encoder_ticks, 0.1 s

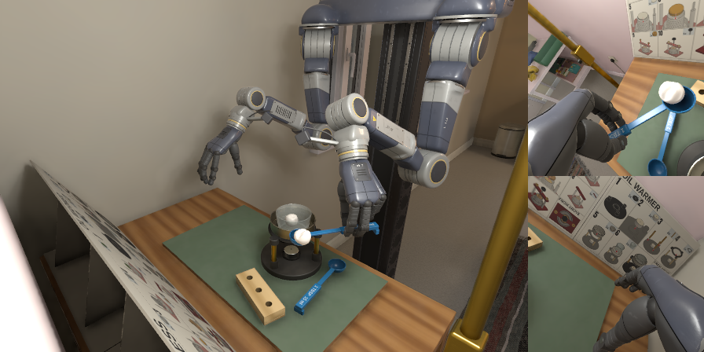R joints -35 16 42 107 -5 -79 -10, 503 -198 1003, 5 0 -100, 100 0 5, 95, tips 15 -9 124, 21 98 126, 4 103 125, -12 103 122, -28 103 103. L joints 1 21 -19 100 -26 -108 64, 477 201 1003, -2 -7 -100, -54 -84 7, 11, tips 15 -33 124, 24 -59 126, 6 -59 125, -11 -42 56, -22 -42 51. Torso joints 717. Base. Camera 971 484 1364, -62 -67 -41, -73 68 -2
1646,2231,2526,3265,1995,1147,1933,95,15,-9,124,21,98,126,4,103,125,-12,103,122,-28,103,103,2063,2293,1829,3183,1755,821,2778,11,15,-33,124,24,-59,126,6,-59,125,-11,-42,56,-22,-42,51,717,0,0,2048

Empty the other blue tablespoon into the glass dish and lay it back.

1646,2231,2526,3265,1995,1147,1933,95,15,-9,124,21,102,125,4,102,125,-12,103,122,-28,103,103,2087,2264,1812,3233,1802,893,2632,0,18,-56,115,22,-46,121,6,-50,121,-11,-42,56,-21,-41,52,717,0,0,2048
